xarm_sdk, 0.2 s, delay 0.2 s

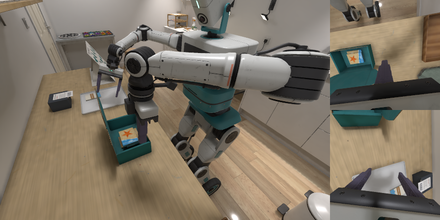R 543 -320 921, 37 1 -93, 88 -34 35, 101. L 498 219 1022, 9 0 -100, 1 100 0, 0. Base. Camera 579 553 1404, -35 -71 -61, -89 45 0
right.set_servo_cartesian([543.2, -319.9, 920.7, 159.4, -7.8, 71.9])
right.set_gripper_position(671)
left.set_servo_cartesian([497.8, 219.3, 1021.6, -179.9, 5.0, 179.4])
left.set_gripper_position(0)
base.move(0.0, 0.0, 0.0)

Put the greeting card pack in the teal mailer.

right.set_servo_cartesian([591.5, -424.9, 901.3, 167.5, -18.3, 35.6])
right.set_gripper_position(621)
left.set_servo_cartesian([497.8, 219.4, 1021.4, -180.0, 5.0, 179.4])
left.set_gripper_position(1)
